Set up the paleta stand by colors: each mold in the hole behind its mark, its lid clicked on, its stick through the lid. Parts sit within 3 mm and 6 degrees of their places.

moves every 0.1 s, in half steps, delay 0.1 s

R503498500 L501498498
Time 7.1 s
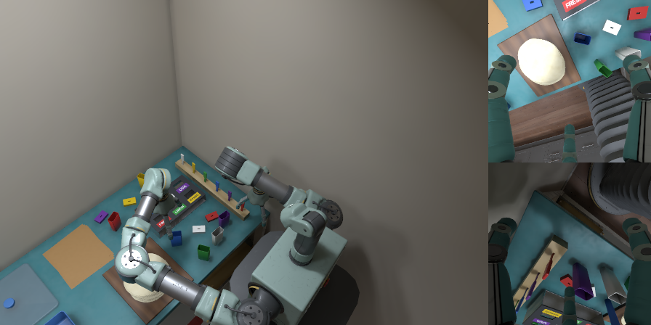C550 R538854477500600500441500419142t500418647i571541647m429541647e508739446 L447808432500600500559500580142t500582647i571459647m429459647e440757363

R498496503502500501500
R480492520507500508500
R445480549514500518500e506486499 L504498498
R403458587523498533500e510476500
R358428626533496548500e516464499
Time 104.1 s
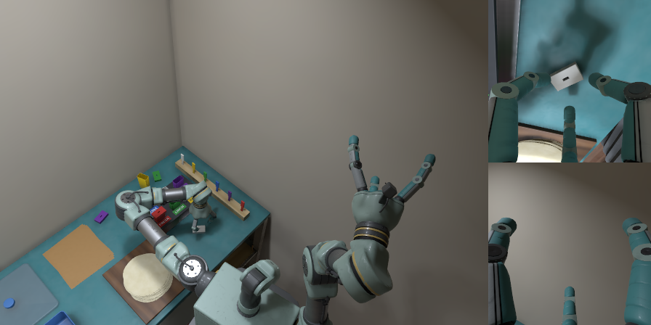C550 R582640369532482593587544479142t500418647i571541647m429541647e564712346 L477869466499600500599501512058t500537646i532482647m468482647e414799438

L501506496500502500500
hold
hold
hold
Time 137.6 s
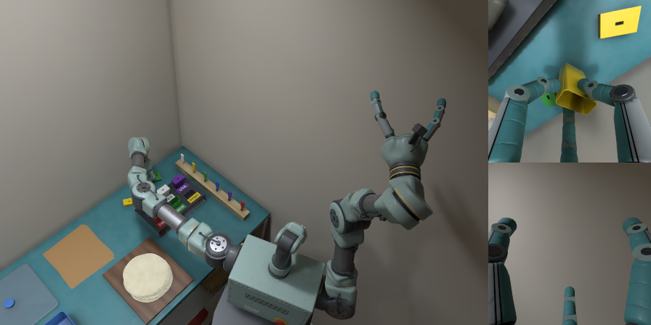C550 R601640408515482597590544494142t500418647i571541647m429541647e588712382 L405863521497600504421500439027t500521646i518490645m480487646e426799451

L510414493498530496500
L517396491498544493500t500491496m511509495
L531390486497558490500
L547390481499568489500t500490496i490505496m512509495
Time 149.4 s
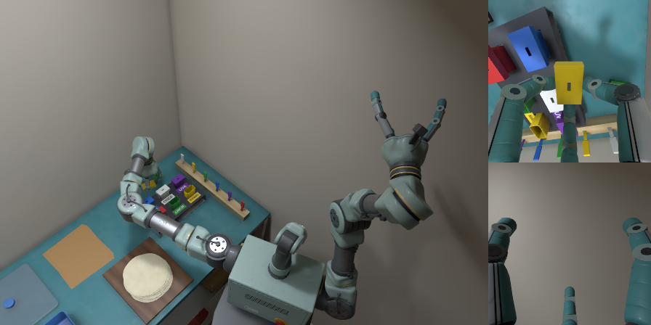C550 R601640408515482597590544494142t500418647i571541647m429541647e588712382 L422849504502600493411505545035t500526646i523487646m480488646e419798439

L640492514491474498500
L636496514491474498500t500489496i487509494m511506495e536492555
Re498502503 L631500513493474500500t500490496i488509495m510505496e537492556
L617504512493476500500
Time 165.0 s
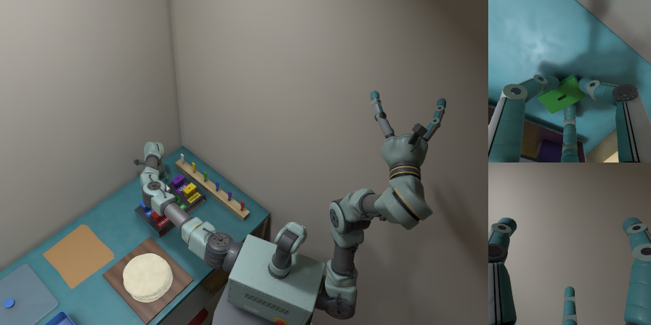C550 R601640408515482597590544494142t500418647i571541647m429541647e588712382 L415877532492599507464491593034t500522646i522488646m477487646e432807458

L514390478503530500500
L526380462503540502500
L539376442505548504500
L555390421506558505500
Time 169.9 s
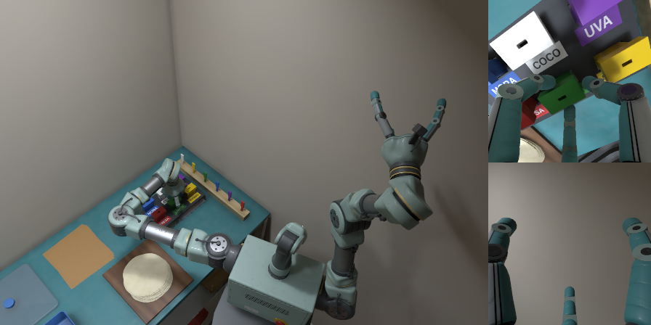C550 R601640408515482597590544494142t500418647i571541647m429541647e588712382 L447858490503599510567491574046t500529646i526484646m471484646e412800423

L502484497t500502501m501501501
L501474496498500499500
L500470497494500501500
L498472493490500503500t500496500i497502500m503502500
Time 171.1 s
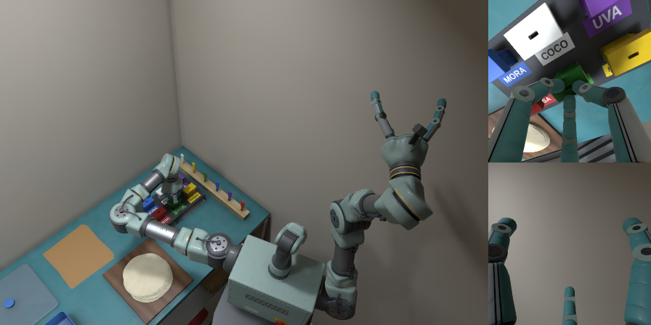C550 R601640407515482597590544494142t500418647i571541647m429541647e588712382 L445855488500600500567500575012t500512647i514492647m488493647e413799426

L498526499t500494500i495502500m505503500
L498530499t500495500i496503500m504503500
L497532498t500497500i497503500m503503500
L497534498i497503500m503503500
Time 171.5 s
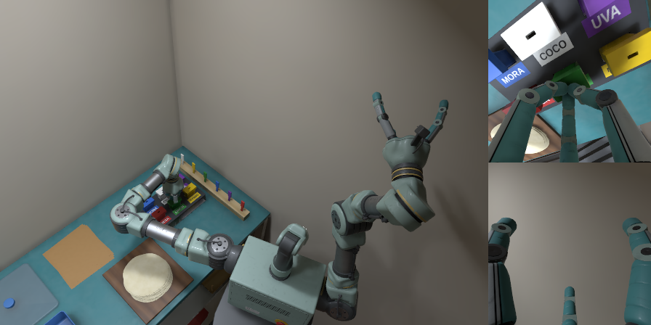C550 R602640407515482597590544494142t500418647i571541647m429541647e588712382 L446855488500600501567499575000t500505646i509494646m494494646e413799426

Lm503504500
hold
Li496503500
L496536499
Li496503500m500501500
Lt500497498i496503498m503503498
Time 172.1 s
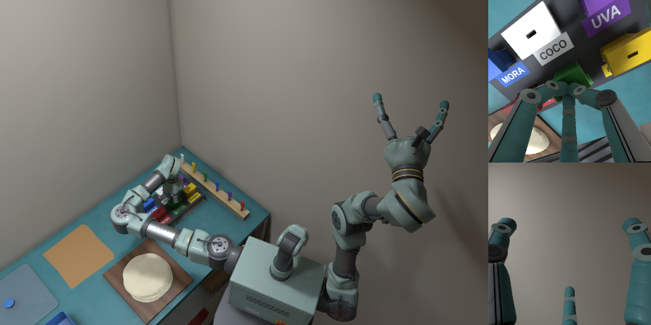C550 R602640406515482597590544494142t500418647i571541647m429541647e588712382 L446855488500600502566499575000t500506647i508495647m493495647e413799426

Lt500492496i490506494m510507494
Lt500487493i485510490m516510490
L494526498t500490495i488508492m513509492
L495514496t500497498i494505496m506505496
L497494500497498500500t500505500i502501500m498501500
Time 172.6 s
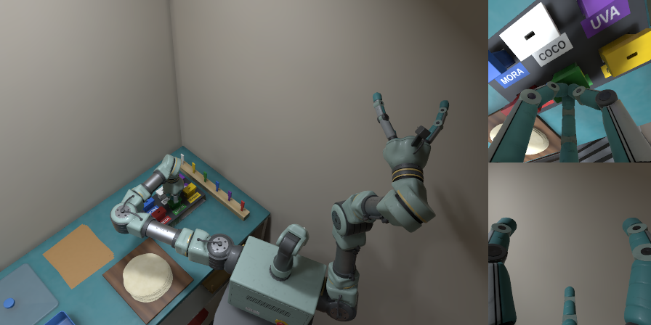C550 R602640407515482597590544494142t500418647i571541647m429541647e588712382 L446855488500600501567499575000t500504645i506495645m495495645e413799426

L504472508497494500500t500508501i504499501m495499501
L524458528497488500500t500512502i508496502m491496502
L547452554500478500500t500512501i510494501m490494501
L570458576502470501500
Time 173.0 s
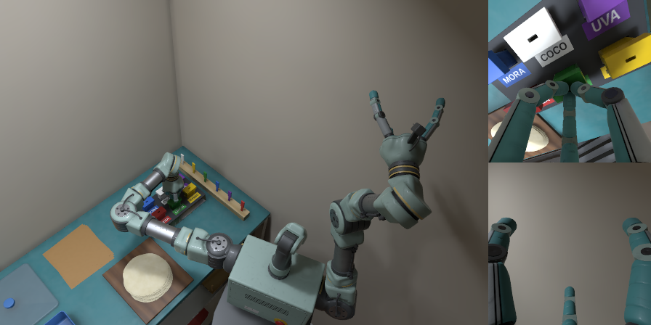C550 R600640408515482597590544494142t500418647i571541647m429541647e588712382 L447852491500600500564500577012t500515647i512493646m489493646e414798431

L587472594502464501500t500504500
Re496500502 L591482605500460500500e571492620
L593492609500460500500
L588494608500460500500
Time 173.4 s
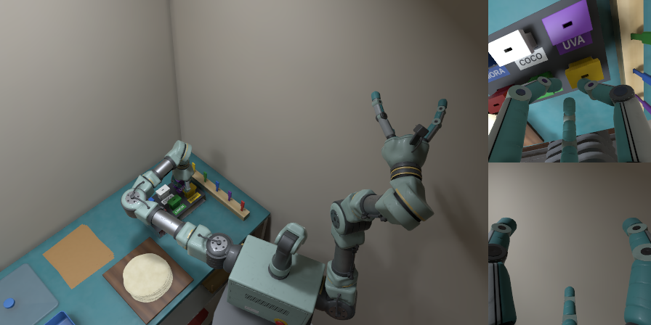C550 R601640407515482597590544494142t500418647i571541647m429541647e588712382 L458848503500600500551500586025t500521647i518490647m483490647e421798444

L585498603502462501500
L579500591502464501500
L569504578503470500500
L555508560503476500500
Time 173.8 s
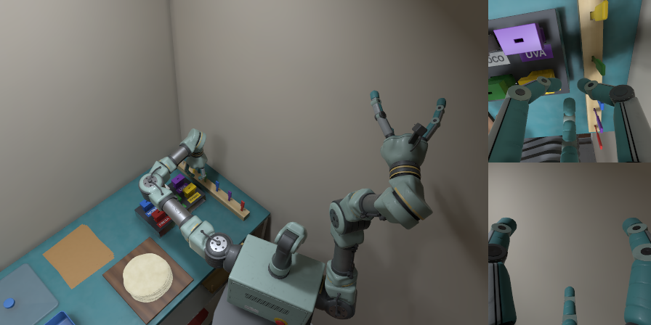C550 R601640408515482597590544494142t500418647i571541647m429541647e588712382 L471848520500600499531501595026t500521647i518490647m483490647e434797461

L538514542503482500500
L523512523
L511508511
L506502502500498500500
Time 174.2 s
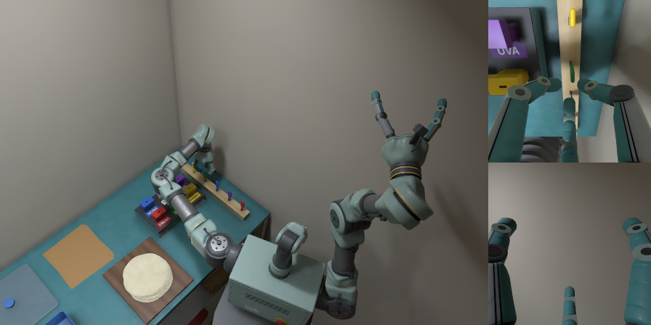C550 R601640408515482597590544494142t500418647i571541647m429541647e587712382 L478851529500600500520500598026t500521647i518490647m483490647e443798468

hold
hold
hold
L500508497
L500520497500498500500
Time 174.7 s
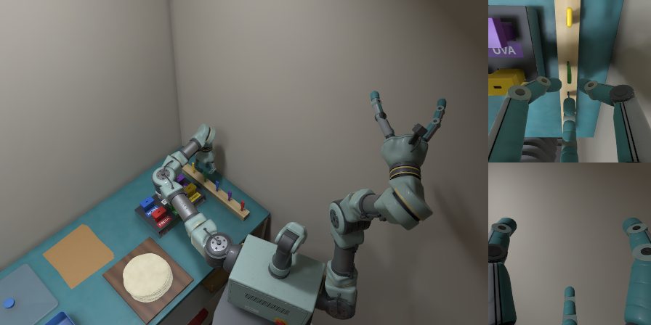C550 R601640408515482597590544494142t500418647i571541647m429541647e587712382 L478851529500600500519500598026t500521647i518490647m483490647e443798469

L501534496
L501542496500496500500
L501544496
L501538496t500495500i496502500m503502500
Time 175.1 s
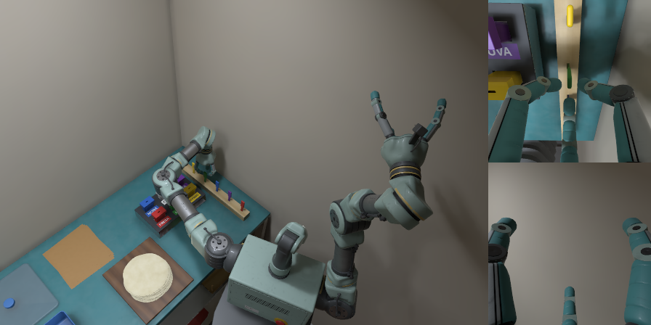C550 R601640408515482597590544494142t500418647i571541647m429541647e587712382 L478857529500600500518500598026t500521647i518490647m483490647e443801469

L501528496m504503500
L501518496t500495500i496503500m504503500
Lt500495500i496503500m504503500
Lt500495500i496503500m505503500
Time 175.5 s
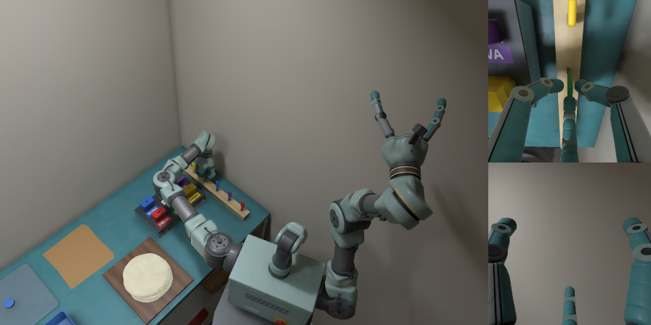C550 R601640408515482597590544494142t500418647i571541647m429541647e587712382 L478862529500600500517500598016t500515647i514492647m486492647e443803468

Lt500495500i495502500m505503500
Lt500495500i495502500m505503500
Lt500499500i499500500m505503500
Lt500493496i491506494m509505494
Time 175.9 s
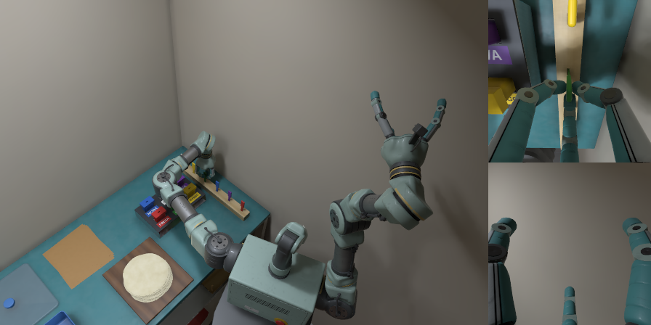C550 R601640408515482597590544494142t500418647i571541647m429541647e587712382 L478862529500600500517500598007t500511647i511493647m490494647e443803468

L501498498t500481488i476515482m523513482
Lt500471478i466521467m532518468
L501490498t500470477i464522464m533519467
L502476497i465522465m532518469
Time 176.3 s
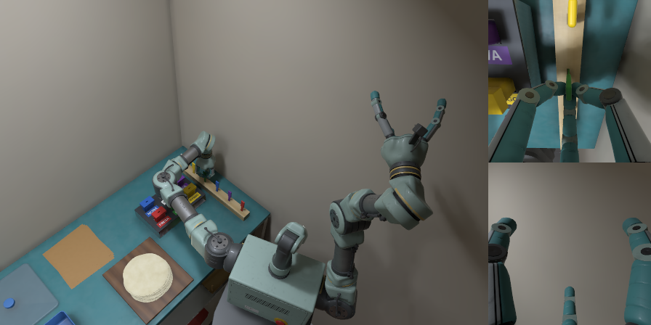C550 R601640408515482597590544494142t500418647i571541647m429541647e587712382 L478862529500600500517500598000t500508645i508494645m495497644e443803468

L502452497m531518469
L502430497500498500500t500472479
L496408492500488500500i466523465
L491388483500470500500
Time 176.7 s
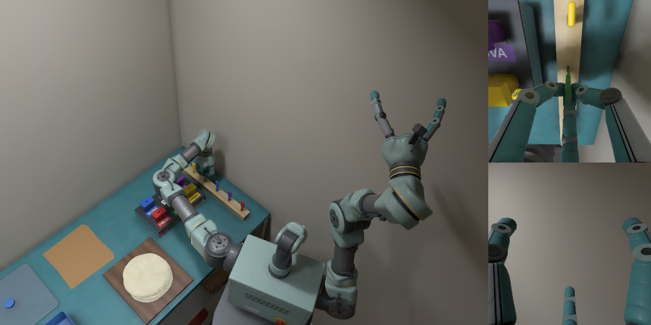C550 R601640408515482597590544494142t500418647i571541647m429541647e587712382 L478855529500600500517500599000t500508645i508493645m495497644e443800469

L477384467499448502500
L462390448499430502500
L447412431498418503500i467524465m531517470
L437434418499412504500
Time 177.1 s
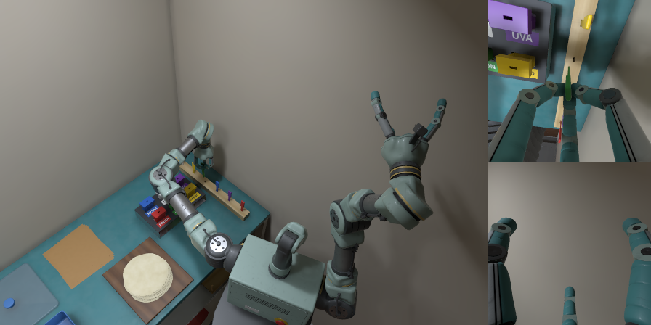C550 R601640408515482597590544494142t500418647i571541647m429541647e587712382 L475839525500600499490501600000t500508645i508494645m495497644e438793464

L433456413499410504500
L431470409499410504500
L431482409498410503500
L431490409499412504500i467525465
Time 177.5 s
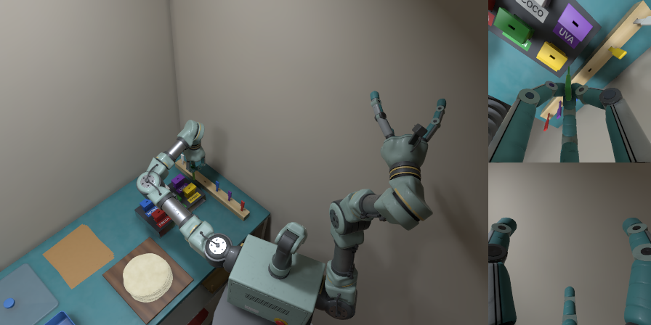C550 R601640408515482597590544494142t500418647i571541647m429541647e587712382 L464832511498600499445500583000t500508645i508494645m495497644e428793454

L433496410498414506500
L435500414498418506500
L441502422499424504500
L450506434499434504500
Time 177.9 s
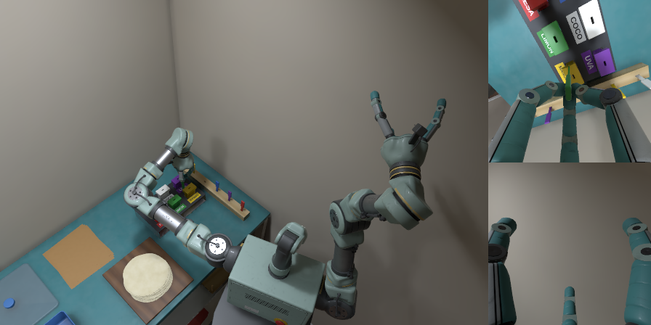C550 R601640408515482597590544494142t500418647i571541647m429541647e588712382 L454831499497600497416499555000t500508645i508494645m495497644e422795445

L460508447500448503500i467526464m530517471
L474512462500462503500
L484510475499476502500
Lt501471478m530516472
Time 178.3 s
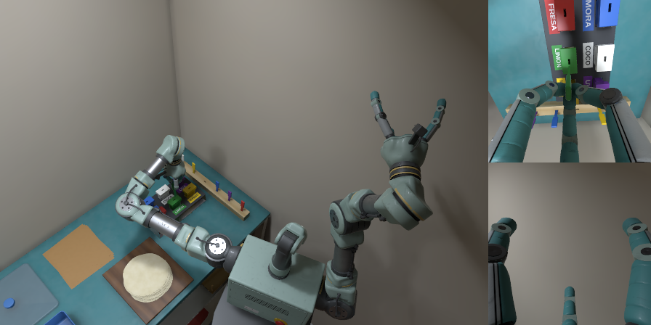C550 R601640408515482597590544494142t500418647i571541647m429541647e588712382 L447833490496600496403497524000t500508645i508494645m495497644e416797434

L498502493
hold
hold
hold
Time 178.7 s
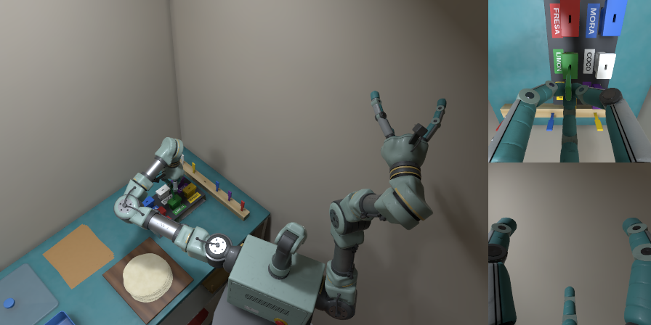C550 R601640408515482597590544494142t500418647i571541647m429541647e588712382 L446834489496600495402497520000t500508645i508494645m495497644e416797434

Lt501471478i467527463m529516473
L500500500
L500504503
L502508504
L502508501
L503508500
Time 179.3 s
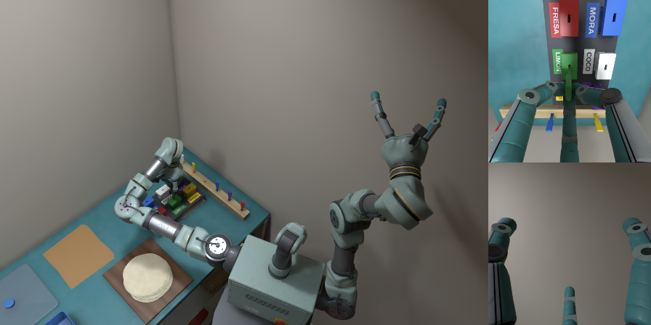C550 R601640408515482597590544494142t500418647i571541647m429541647e588712382 L446835490496600495402497520000t500508645i508494645m495497644e416797434

L502506497t501470477i467527462m529515474
L502506497
L501504496
L500506497
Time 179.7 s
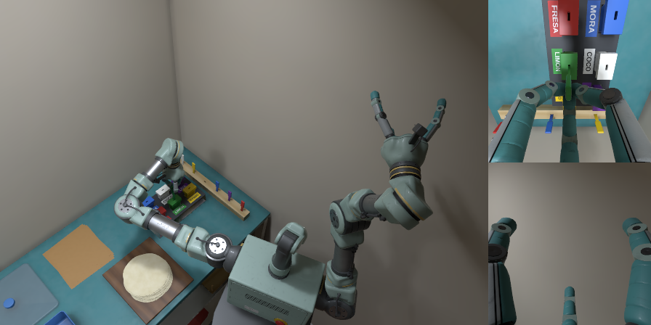C550 R601640408515482597590544494142t500418647i571541647m429541647e588712382 L446837490496600495402497520000t500508645i508494645m495497644e416797434

L500508497
Lt501470477i467528462m528515476
hold
hold
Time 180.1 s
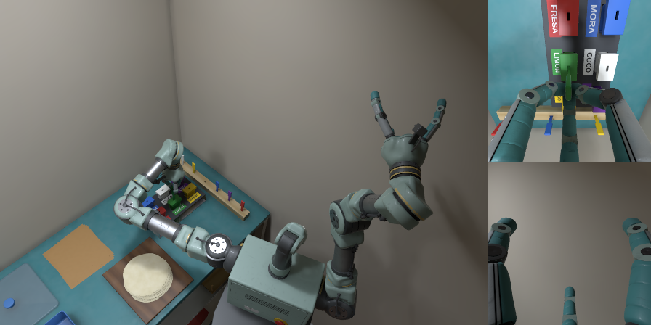C550 R601640408515482597590544494142t500418647i571541647m429541647e588712382 L446838490496600495402497520000t500508645i508494645m495497644e416798433

hold
L502508497
L503522500499502502500
L503540500
L503552500499504502500
